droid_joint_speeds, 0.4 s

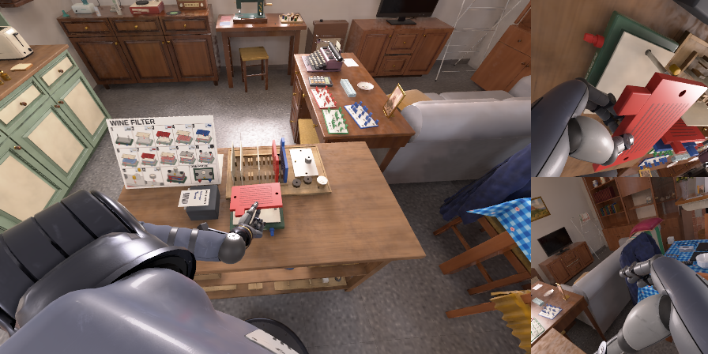R joints -10 46 64 126 82 -75 52, 407 -452 566, 61 63 -48, 78 -59 22, 96, tips 15 -12 123, 21 106 124, 4 106 125, -13 107 122, -28 104 102. L joints -6 50 -50 119 -29 -65 -92, 413 291 143, 97 23 -3, 4 -2 100, 6, tips 17 -36 124, 23 -58 125, 5 -56 124, -10 -43 56, -22 -42 51. Torso joints 897. Base. Head 35 51. Camera 113 43 783, 52 36 -78, 57 -82 0

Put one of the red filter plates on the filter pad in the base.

[0.00, 0.00, 0.00, 0.00, 0.00, 0.00, 0.00, 0.00, 0.000, 0.000, 0.000, 0.000, 0.000, 0.000, 0.000, 0.000, 0.000, 0.000, 0.000, 0.000, 0.000, 0.000, 0.000, 0.01, -0.06, -0.04, -0.09, -0.07, -0.02, -0.03, 1.00, 0.000, 0.000, 0.000, 0.000, 0.000, 0.000, 0.001, -0.012, 0.009, 0.000, 0.000, 0.000, 0.000, 0.000, 0.000, 0.000, 0.000, 0.000, 0.000, 0.00, 0.00]
